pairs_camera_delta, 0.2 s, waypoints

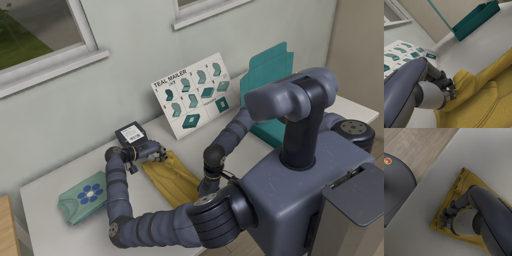R 103 270 1018, 48 49 73, -67 74 -6, 0, tips 14 43 125, 22 53 126, 8 54 127, -13 48 122, -28 49 109. L -123 132 1187, 47 49 73, -68 73 -5, 0, tips 17 -41 124, 22 -55 127, 4 -49 126, -13 -47 122, -28 -49 110. Base. Camera 902, -14 -76 -63

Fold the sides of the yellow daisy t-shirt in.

R: position x=-3 y=+6 z=+1 rotation rx=+1.6 ry=+1.2 rz=-1.8 thumb thumb_x=+7 thumb_y=+42 thumb_z=-26 index index_x=-4 index_y=-28 index_z=-14 middle middle_x=-3 middle_y=-14 middle_z=-7 ring ring_x=+0 ring_y=+0 ring_z=+0 little little_x=+0 little_y=+0 little_z=+0 | L: position x=-7 y=+20 z=+8 rotation rx=+1.2 ry=+1.3 rz=-1.9 thumb thumb_x=+5 thumb_y=-42 thumb_z=-26 index index_x=-4 index_y=+28 index_z=-14 middle middle_x=+1 middle_y=+14 middle_z=-9 ring ring_x=+0 ring_y=+0 ring_z=+0 little little_x=+0 little_y=+0 little_z=+0 | base forward=+0 left=+0 turn_left=+0.0
